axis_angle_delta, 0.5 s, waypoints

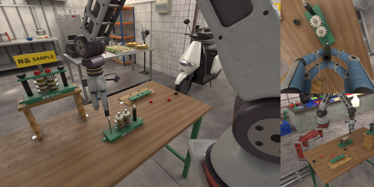R 697 -260 181, 1 0 -100, -27 96 -1, 14, tips 19 -15 146, 18 15 146, -18 6 143, -18 -6 143. Base. Camera 501 223 516, 5 -87 -49, -100 -5 -2

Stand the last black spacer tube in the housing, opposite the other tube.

position: -0.4 -0.1 -0.8; rotation: -0.22 0.81 0.55 0.1; gripper: 0.0; thumb: 0.0 0.9 -0.4; index: 0.0 -1.4 -0.5; middle: 0.0 -0.4 -0.2; ring: 0.0 0.4 -0.2
